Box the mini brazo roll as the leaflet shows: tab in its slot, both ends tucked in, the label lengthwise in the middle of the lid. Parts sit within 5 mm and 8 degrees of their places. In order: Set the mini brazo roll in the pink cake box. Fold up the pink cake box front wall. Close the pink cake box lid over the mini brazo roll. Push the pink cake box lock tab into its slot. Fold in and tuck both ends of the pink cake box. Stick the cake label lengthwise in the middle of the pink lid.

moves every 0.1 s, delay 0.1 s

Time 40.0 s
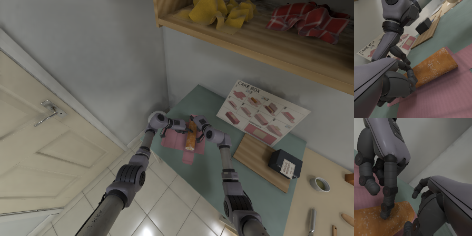C557 R531682352495592538457464582033t516513611i524579612m505544574r489540566l473538560e560651236 L510688340524596512403525496000t532422594i526390621m505460564r489462559l473464555e454633263 E500557

R500501499 Li499511503
R502501499
R508500498
R516500496499500500500
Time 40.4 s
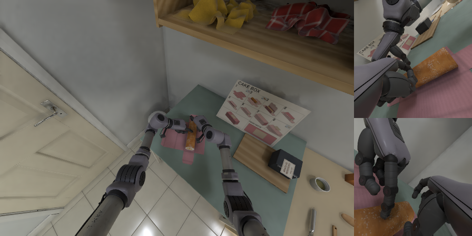C557 R531682352495592539457463582033t516513611i524579612m505544574r489540566l473538560e560652236 L510688340524596512403525496000t532422594i526390621m505460564r489462559l473464555e454633263 E500557

R525502494498500499500 Li499512504
R530506493497500498500
R527514495492500496500
R521521497488500494500
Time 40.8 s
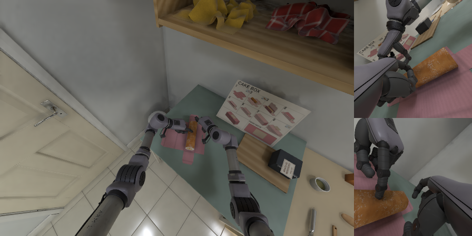C557 R541683350497593537456466583033t516513611i524579612m505544574r489540566l473538560e568651234 L510688340524596512403525496000t532422594i526390621m505460564r489462559l473464555e454633263 E500557

R516523498487499493500
R514522497488499493500
R508518498492500496500
R502513499
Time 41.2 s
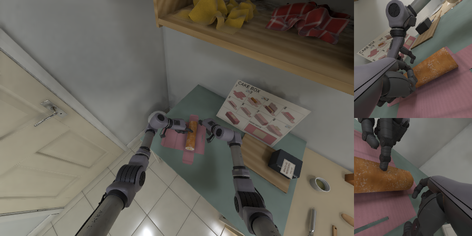C557 R550693348506598519453486587033t516513611i524579612m505544574r489540566l473538560e571648240 L510688340524596512403525496000t532422594i526390621m505460564r489462559l473464555e454633262 E500557

R499511499
R498508499
R496505500
R494502500
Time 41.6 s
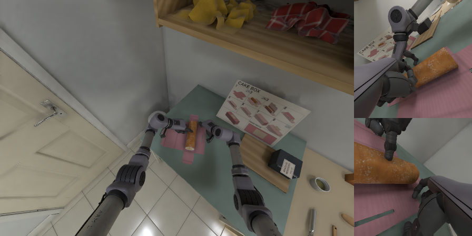C557 R550698348507598517453488587033t516513611i524579612m505544574r489540566l473538560e570648241 L510688340524596512403525496000t532422594i526390621m505460564r489462559l473464555e454633263 E500557

R493501501
R493501500
R495501500
Li499511503
